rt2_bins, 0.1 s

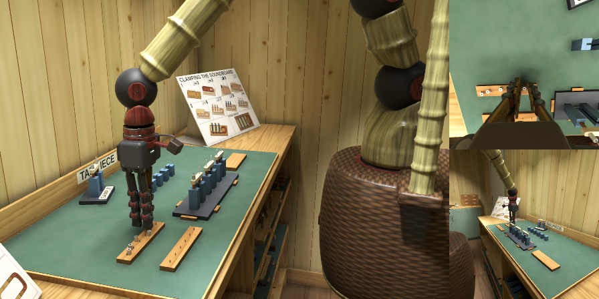R 508 394 54, 0 0 -100, 17 -99 0, 16. Camera 15 1031 444, 41 -87 -29, -90 -43 0

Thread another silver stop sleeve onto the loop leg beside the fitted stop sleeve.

0 128 128 127 128 128 128 223
